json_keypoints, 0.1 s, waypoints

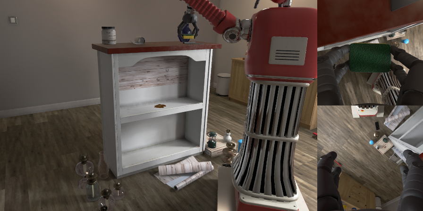R 470 28 1184, 0 0 -100, 0 100 0, 126, tips 18 -74 147, 18 74 147, -18 74 147, -18 -74 147. L 363 520 997, 26 14 -96, 47 -88 0, 73, tips 18 44 147, 18 -44 146, -18 -45 147, -18 45 146. Camera -1359 294 1082, 92 22 -32, 24 -97 1
{"right": {"points": [470.0, 27.9, 1303.8, 469.8, -45.2, 1183.8, 469.8, 100.9, 1183.7], "thumb": [18.4, -73.8, 146.7], "index": [18.4, 73.6, 146.7], "middle": [-18.4, 73.6, 146.7], "ring": [-18.4, -73.6, 146.7]}, "left": {"points": [332.6, 502.6, 1111.3, 385.2, 478.9, 996.3, 341.6, 560.6, 996.8], "thumb": [18.4, 44.1, 146.7], "index": [18.4, -44.4, 146.4], "middle": [-18.4, -44.8, 146.6], "ring": [-18.4, 44.7, 146.5]}}

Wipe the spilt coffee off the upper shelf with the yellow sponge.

{"right": {"points": [470.3, 27.8, 1303.2, 470.3, -45.2, 1183.2, 470.3, 100.9, 1183.2]}, "left": {"points": [320.6, 466.4, 1081.0, 375.1, 447.8, 966.6, 327.2, 523.7, 966.6], "thumb": [18.4, 43.1, 147.0], "index": [18.4, -43.3, 146.6], "middle": [-18.4, -42.6, 146.7], "ring": [-18.4, 43.2, 146.5]}}
